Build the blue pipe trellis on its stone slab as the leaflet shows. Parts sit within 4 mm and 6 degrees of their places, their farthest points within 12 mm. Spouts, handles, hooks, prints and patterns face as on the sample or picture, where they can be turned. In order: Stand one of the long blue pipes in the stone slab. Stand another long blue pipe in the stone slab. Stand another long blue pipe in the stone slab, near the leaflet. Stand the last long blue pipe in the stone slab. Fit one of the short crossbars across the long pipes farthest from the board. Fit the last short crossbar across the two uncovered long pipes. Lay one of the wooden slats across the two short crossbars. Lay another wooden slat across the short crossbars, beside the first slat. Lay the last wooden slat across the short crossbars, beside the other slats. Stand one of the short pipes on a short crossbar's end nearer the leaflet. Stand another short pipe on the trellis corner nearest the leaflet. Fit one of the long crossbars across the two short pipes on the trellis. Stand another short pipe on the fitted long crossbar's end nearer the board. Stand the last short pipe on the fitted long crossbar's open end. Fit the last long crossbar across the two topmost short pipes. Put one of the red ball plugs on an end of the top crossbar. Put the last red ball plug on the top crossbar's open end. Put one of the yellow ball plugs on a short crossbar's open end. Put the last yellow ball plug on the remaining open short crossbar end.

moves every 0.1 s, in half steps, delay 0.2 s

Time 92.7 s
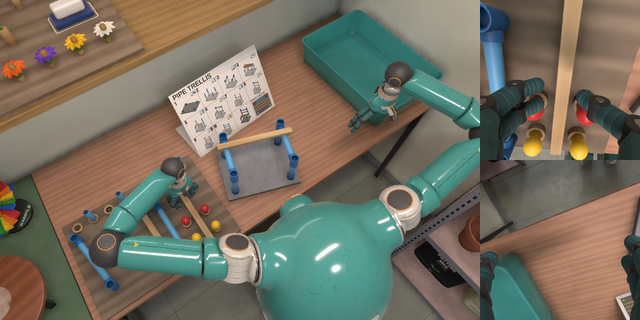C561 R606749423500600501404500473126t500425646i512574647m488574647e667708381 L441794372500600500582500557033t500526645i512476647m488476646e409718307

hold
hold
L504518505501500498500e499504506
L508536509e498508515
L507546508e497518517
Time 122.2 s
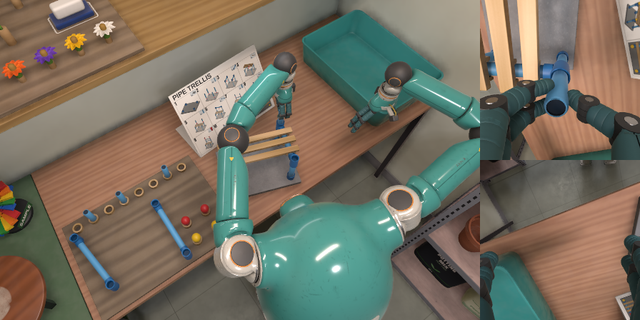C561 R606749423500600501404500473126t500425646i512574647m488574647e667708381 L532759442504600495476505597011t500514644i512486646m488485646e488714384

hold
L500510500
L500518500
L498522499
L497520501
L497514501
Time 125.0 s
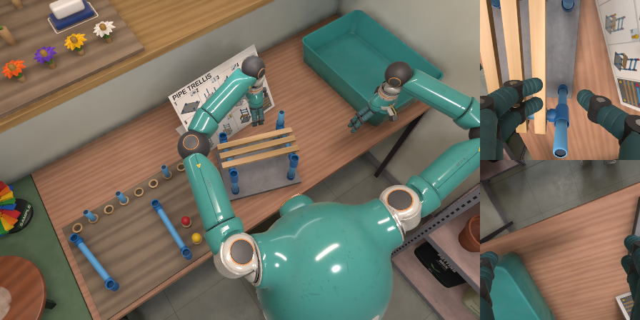C561 R606749423500600501404500473126t500425646i512574647m488574647e667708381 L501754432503600497476504597035t500527645i512474646m488475647e452713374

L397526467502500501500
L397524467
L398524465
L398526465499500502500
L396526464
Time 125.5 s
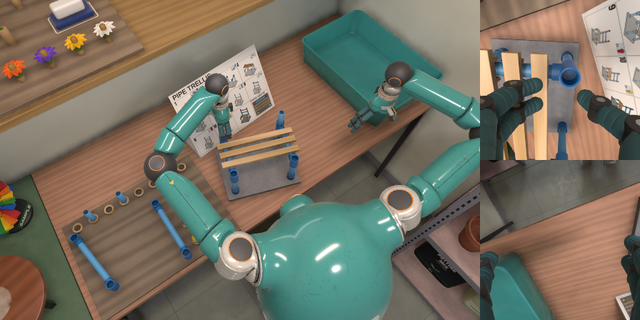C561 R606749423500600501404500473126t500425646i512574647m488574647e667708381 L473761423502600498476503597035t500527645i512474646m488475647e431717359

L396524464
L398524465502500501500
L398526465
L396526464
L398528465
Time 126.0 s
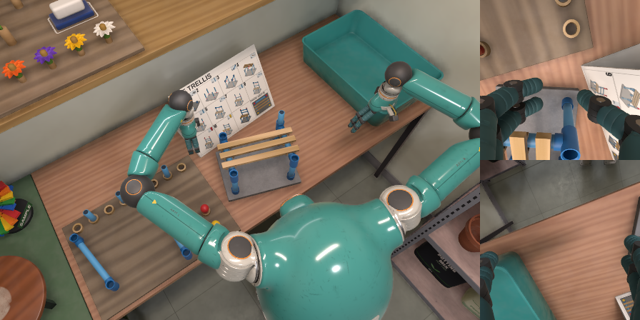C561 R606749423500600501404500473126t500425646i512574647m488574647e667708381 L444768414502600499476501597035t500527645i512474646m488475647e419719342

L403532468501500503500
L424544476
L452552484e490510476
L474550490e495508488
L489536496
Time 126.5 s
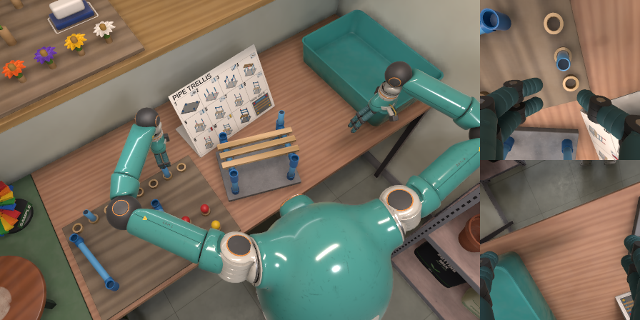C561 R606749423500600501404500473126t500425646i512574647m488574647e667708381 L420778406501600499476501597035t500527645i512474646m488475647e414722331

L496520500
hold
L502500501
hold
hold
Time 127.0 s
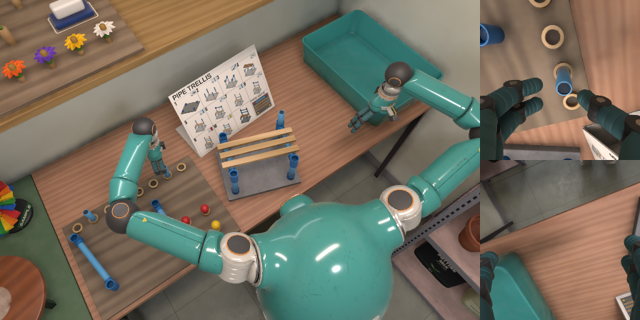C561 R606749423500600501404500473126t500425646i512574647m488574647e667708381 L418784405500600499476501597035t500527645i512474646m488475647e413723330

hold
L503516506503500499500
L504534514
L501548510503500499500
L500548504
L500540500
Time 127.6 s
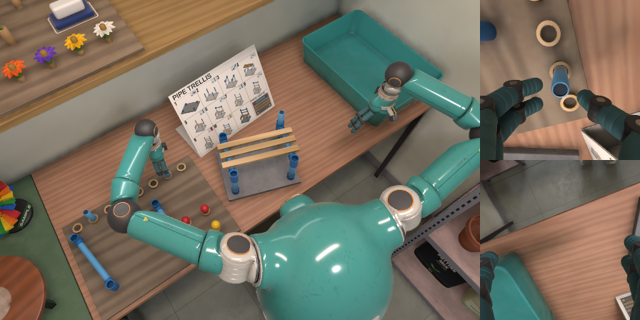C561 R606749423500600501404500473126t500425646i512574647m488574647e667708381 L418791407501600501476499597035t500527645i512474646m488475647e414726332

L500528500
L500514500
hold
hold
Lt500496500i500503500m500505499
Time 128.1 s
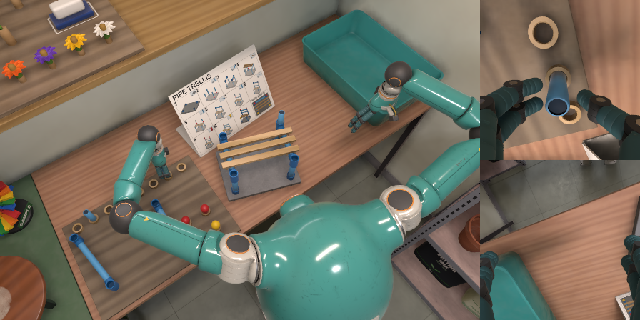C561 R606749423500600501404500473126t500425646i512574647m488574647e667708381 L418797407501600502476499597035t500527645i512474646m488475647e414729332

Lt500489500i500511500m500513499
Lt500489501m500512500
Lt500490500i500511500m500510500
Lt500498500i500504500m500499500
Lt500497499i500499500m500502499
Lt500487494i500507497m500510496
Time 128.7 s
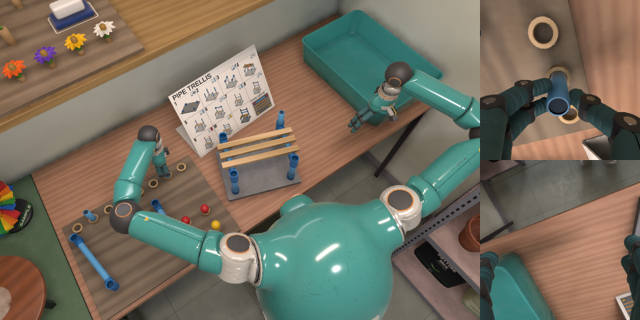C561 R606749423500600501404500473126t500425646i512574647m488574647e667708381 L418797407501600502476499597016t500517646i512485647m488484647e414728332

Lt500477489i500515494m500519493
Lt500474486i500520491m500522490
Li500520491m500522490
Lt500475486m500523490
Li500520491
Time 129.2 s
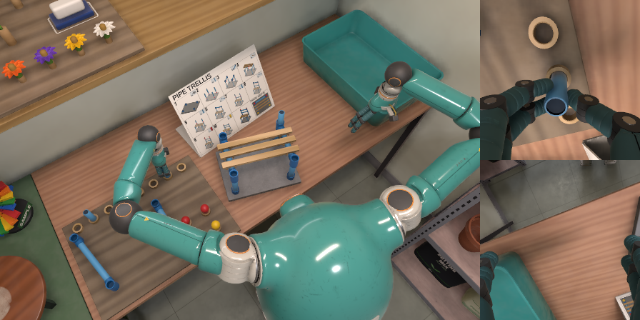C561 R606749423500600501404500473126t500425646i512574647m488574647e667708381 L418797407501600501476499597011t500514645i512485646m488485646e414729332

hold
L500498500
L500488500
L500476500
L500464500
L503458502
L525454509
L549454519
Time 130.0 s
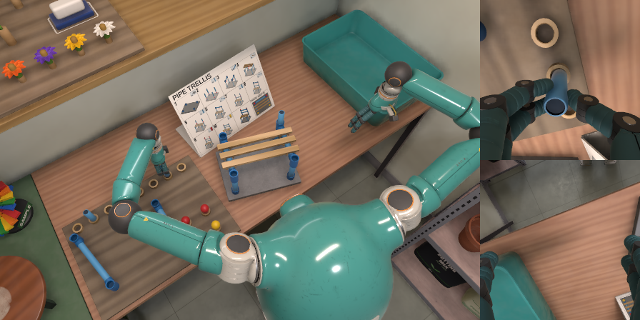C561 R606749423500600501404500473126t500425646i512574647m488574647e667708381 L418791407501600502476499597011t500514645i512485646m488485647e414726331

L569446528
L579440531
L584436531
L584434531
L584434531
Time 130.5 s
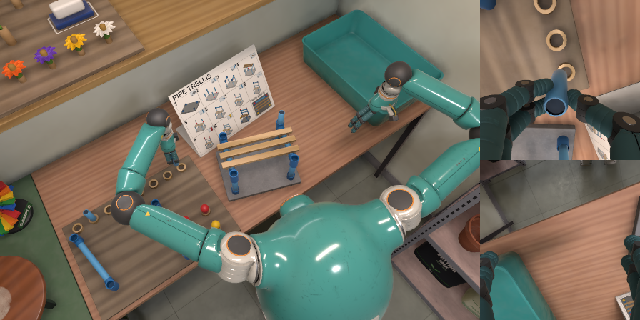C561 R606749423500600501404500473126t500425646i512574647m488574647e667708381 L434776413501600502476499597011t500514645i512485646m488485647e418722340

L584436531
L584436531e542468556
L582434530
L584434531499500502500
L584440531e558460551
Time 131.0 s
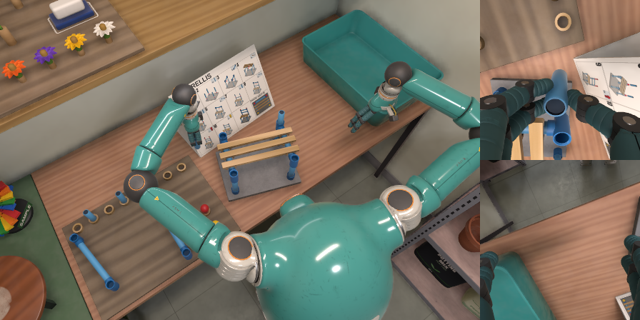C561 R606749423500600501404500473126t500425646i512574647m488574647e667708381 L457758421501600501476499597011t500514645i512485646m488485647e428714355

L572468527e550464537
L557496521e537482528
L534518512
L513528505t500476487m500523489
L502520501
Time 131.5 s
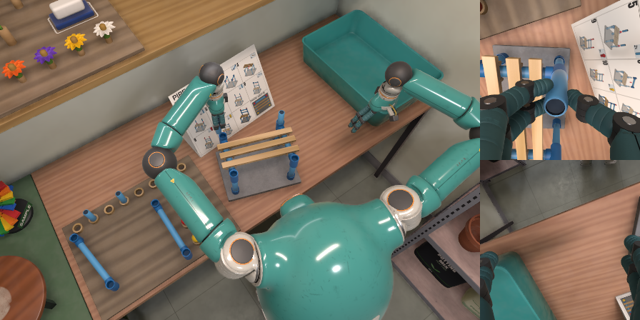C561 R606749423500600501404500473126t500425646i512574647m488574647e667708381 L476749427500600500476500597011t500514645i512485646m488485647e440708364

hold
hold
hold
L498508503495500497500
L495516504491500492500
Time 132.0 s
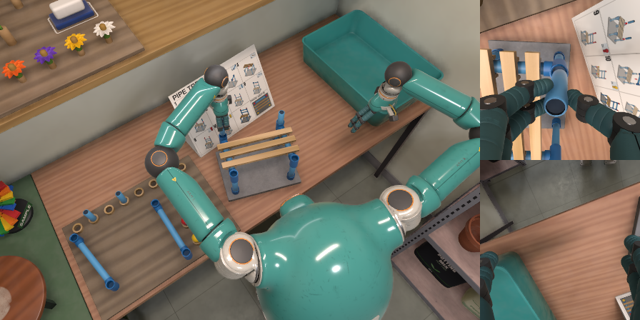C561 R606749423500600501404500473126t500425646i512574647m488574647e667708381 L477753428500600501476499597011t500514645i512485646m488485646e439709364

L496520503
L499520502
L500522500
L501526498
L500520500t500475487i500522490m500524489
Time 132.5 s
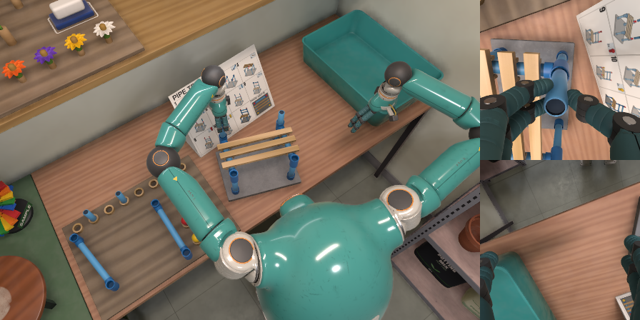C561 R606749423500600501404500473126t500425646i512574647m488574647e667708381 L477757428503600496476504597011t500514645i512485646m488485646e440712366

Lt500474486i500523489m500525488
hold
L498506499
hold
L498512499
L498518499
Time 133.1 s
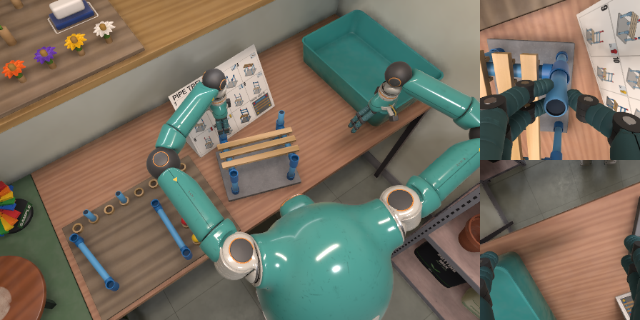C561 R606749423500600501404500473126t500425646i512574647m488574647e667708381 L477759428503600497476504597011t500514645i512486646m488485646e439713365

L498522499
L498522499
hold
hold
hold
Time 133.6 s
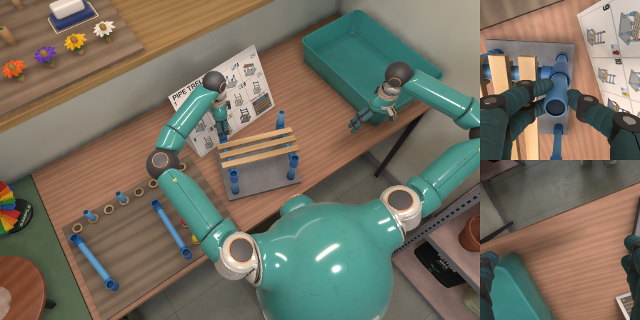C561 R606749423500600501404500473126t500425646i512574647m488574647e667708381 L477762428504600497476504597011t500514645i512486645m488486646e439714365

hold
L500506500t500486494i500512495m500513495
L502502501t500501500i500501500m500501500
L502500501t500501500i500499500m500499500
Lt500502500i500498500m500497500
Lt500503500i500497500m500497500
L500498500t500508500i500492500m500492500
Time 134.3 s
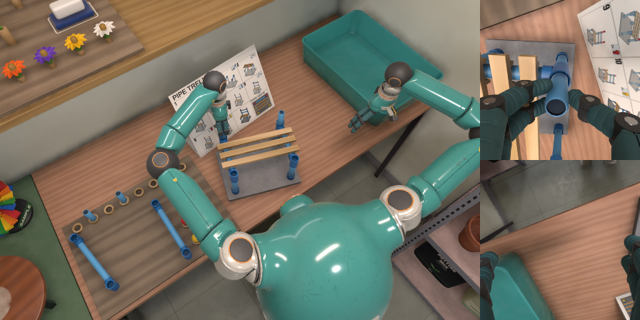C561 R606749423500600501404500473126t500425646i512574647m488574647e667708381 L477762428503600496476504597015t500516645i512484646m488484647e439714366

L500486500t500509500i500489500m500490500
L500470500i500492501m500493500
L500456500i500497501m500497500
L497450496500502500500
L479460481500508500500i500501500
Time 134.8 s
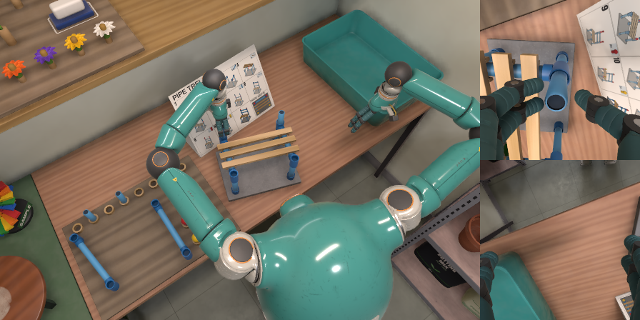C561 R606749423500600501404500473126t500425646i512574647m488574647e667708381 L477757428503600496476504597034t500525645i512474646m488474647e440712365

L456476459500516500500
L437500441500520500500
L425520430500520500500
L422530426500520500500
L422532426500520500500
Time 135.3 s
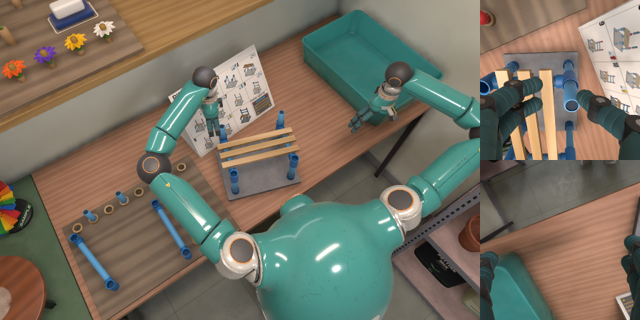C561 R606749423500600501404500473126t500425646i512574647m488574647e667708381 L466751419503600497488503599035t500526645i512474647m488474647e428710354

L424532427497520501500
L424532427497520501500
L424532427500520500500
L422532426500518500500
L422530426500518500500
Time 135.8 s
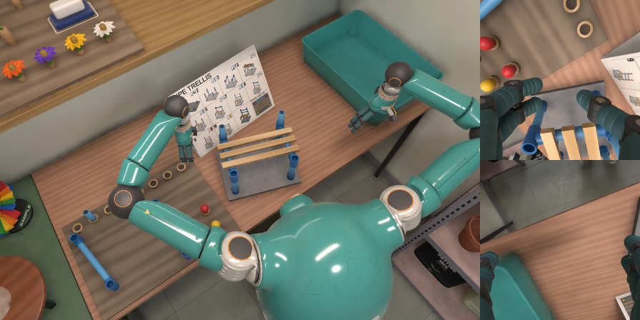C561 R606749423500600501404500473126t500425646i512574647m488574647e667708381 L445760399501600497507503600035t500526645i512474647m488474647e415713329

L422530426500520500500
L422532426500520500500
L422532426500520500500
L424530427500520500500
L425530426500518500500
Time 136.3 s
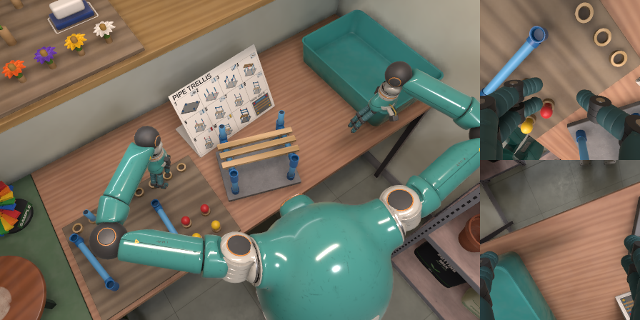C561 R606749423500600501404500473126t500425646i512574647m488574647e667708381 L423768379500600497525502597035t500526645i512474647m488474647e411710304

L423532425500518500500
L422532426500520500500
L422530426500520500500
L422530426500520500500
L422532426502520501500e514490462
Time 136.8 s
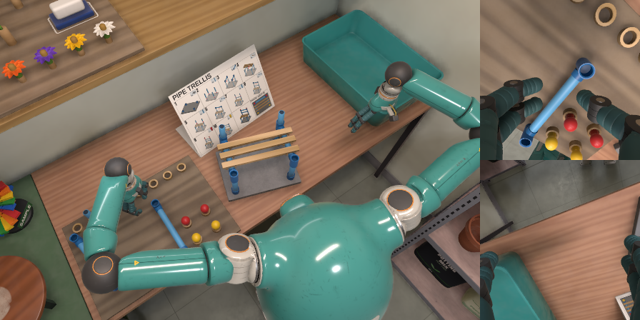C561 R606749423500600501404500473126t500425646i512574647m488574647e667708381 L402777359500600498542502591035t500526645i512474647m488474647e415704286

L422532426503520499500
L424530427500520500500
L423530425500520500500
L423530425500520500500
L424530427500520500500
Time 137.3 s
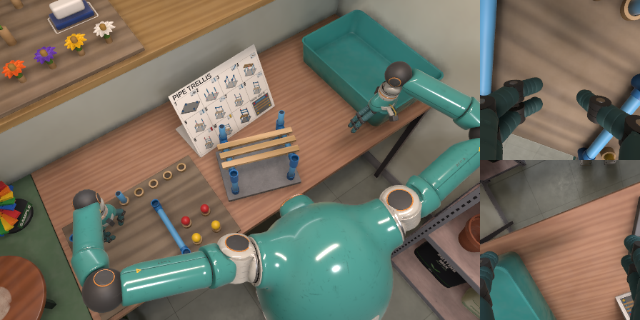C561 R606749423500600501404500473126t500425646i512574647m488574647e667708381 L381786339500600499558501582035t500526645i512474647m488474647e418702279

L434528438500518500500
L446522449500514500500
L460514461501510503500
L474510474499508502500
L486506488
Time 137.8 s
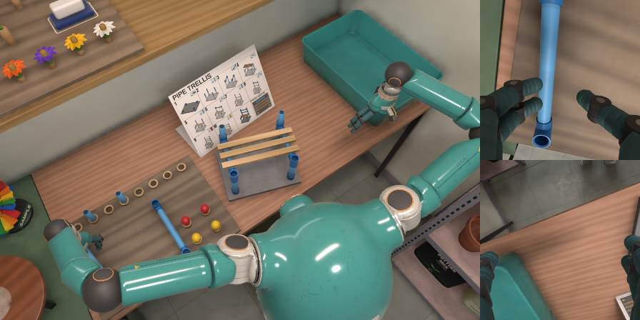C561 R606749423500600501404500473126t500425646i512574647m488574647e667708381 L363793322501600500569500572035t500526645i512474647m488474647e417704281

hold
L500500500
hold
L502502501
L502516508503500499500
L504532514
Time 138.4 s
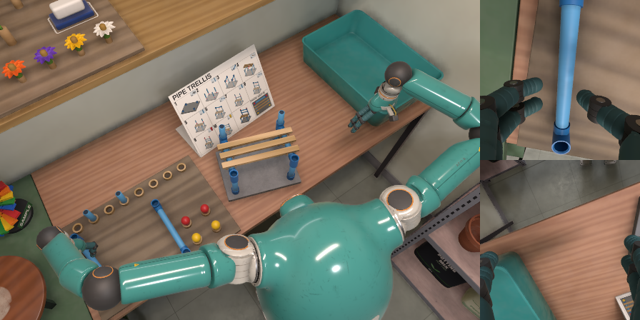C561 R606749423500600501404500473126t500425646i512574647m488574647e667708381 L360794320500600499571500570035t500526645i512474647m488474647e416704281

L503544511
L503548504
L500538500502500501500
L500526500
L501514498
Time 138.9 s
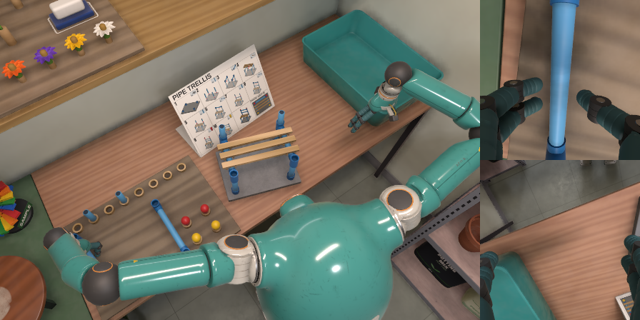C561 R606749423500600501404500473126t500425646i512574647m488574647e667708381 L361804322501600501571499570035t500526645i512474647m488474647e414708285

hold
hold
hold
Lt500493501i500509500m500509500
Lt500497500i500502499m500502499
Lt500488496i500510497m500510497
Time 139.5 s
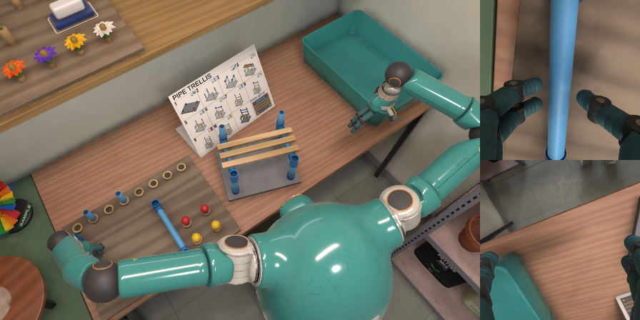C561 R606749423500600501404500473126t500425646i512574647m488574647e667708381 L361806322500600501571499570032t500525645i512476647m488476647e414708285

Lt500495500i500505500m500505500
Li500503501m500503501
Lt500500501i500500501m500500501
Lt500487494i500509496m500509496
Lt500477488i500518492m500517492
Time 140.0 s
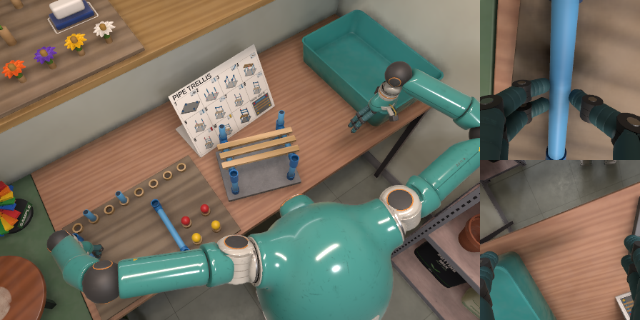C561 R606749423500600501404500473126t500425646i512574647m488574647e667708381 L361806322500600501571499570019t500518645i512482647m488482646e414708285

Lt500475486i500520491m500520491
Lt500474486i500521491m500521491
Lt500475487
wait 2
L499488502
L499476502
L500464500
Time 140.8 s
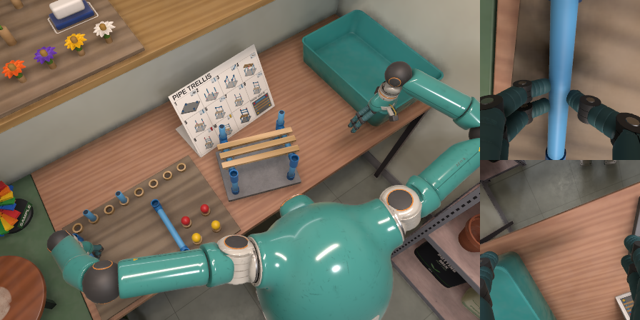C561 R606749423500600501404500473126t500425646i512574647m488574647e667708381 L361805322500600501571499570014t500515643i512484645m488484645e414708285

L504458500
L527464513500494500500
L553472528500490500500
L575472538500488500500e518480469
L587468545501484498500
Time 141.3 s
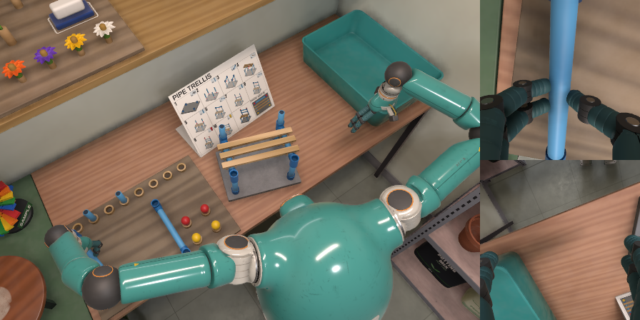C561 R606749423500600501404500473126t500425646i512574647m488574647e667708381 L367796325500600501569499573014t500515643i512484645m488484645e417703280

L593466548501482498500
L593468548498484499500
L592466549498484499500
L590466553501484498500
L589466555501482498500
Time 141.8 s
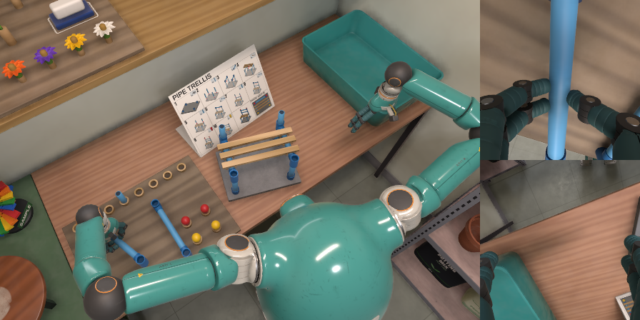C561 R606749423500600501404500473126t500425646i512574647m488574647e667708381 L392787337500600501557500582014t500515643i512484645m488484645e421698275

L589466555500482500500
L588466556500484500500
L587466558501484498500
L586466560501484498500
L585464562498484499500
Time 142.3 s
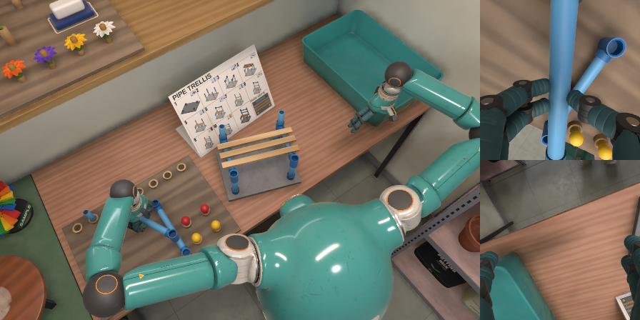C561 R606749423500600501404500473126t500425646i512574647m488574647e667708381 L416777352500600501544499590014t500515643i512484645m488484645e419699279

L585464562498482499500
L582466562501482498500
L581466564501484498500
L582466567500484500500e487528601
L581466568500482500500
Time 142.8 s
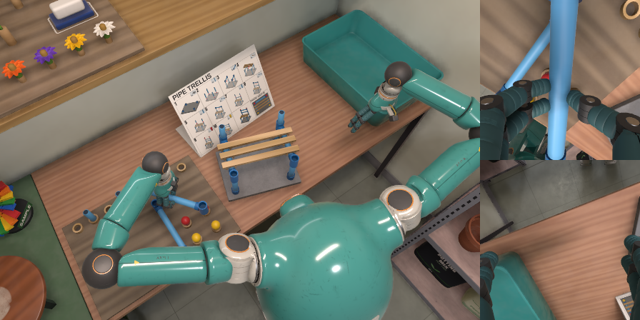C561 R606749423500600501404500473126t500425646i512574647m488574647e667708381 L439768368500600501530499595014t500515643i512484645m488484645e412708298

L578464569500484500500
L578466569500484500500
L577466571500484500500
L574466572500482500500
L573466573500482500500
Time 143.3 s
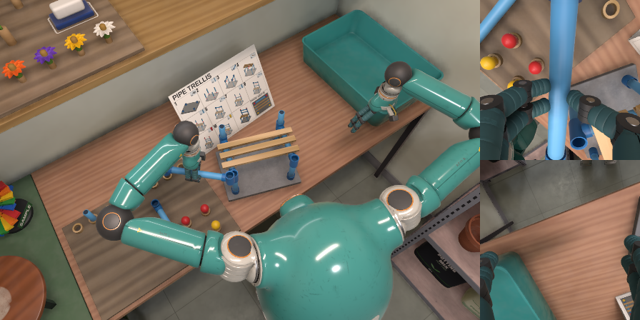C561 R606749423500600501404500473126t500425646i512574647m488574647e667708381 L460758387500600500515500599014t500515643i512484645m488484645e414713329

L573466573501484498500e553486594
L572466575501484498500
L570466576502484501500e566472578
L567466577502484501500e573462571
L566464578502484501500e578466565
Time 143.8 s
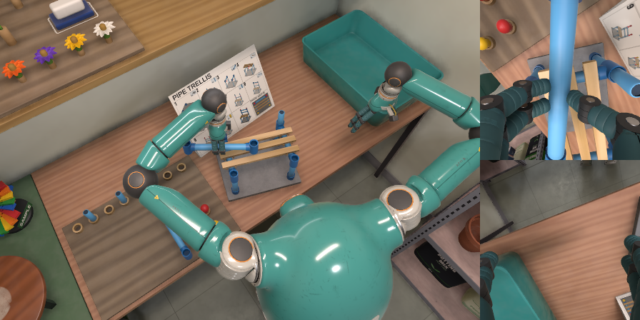C561 R606749423500600501404500473126t500425646i512574647m488574647e667708381 L480749407500600499499501600014t500515643i512484645m488484645e430709355

L565466580500484500500e584466559
L564468582503484499500e591462554
L563474579503484499500e593474550
L552494566502484501500
L537520548502484501500
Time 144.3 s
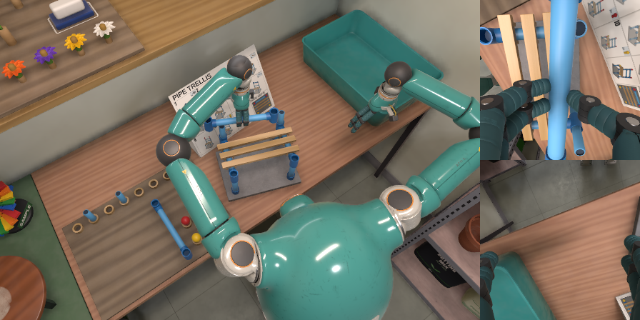C561 R606749423500600501404500473126t500425646i512574647m488574647e667708381 L498740429500600499484501599014t500515643i512484645m488484645e454699371

L520530530503488499500
L507532513503492499500
L501520503
L500506500
hold
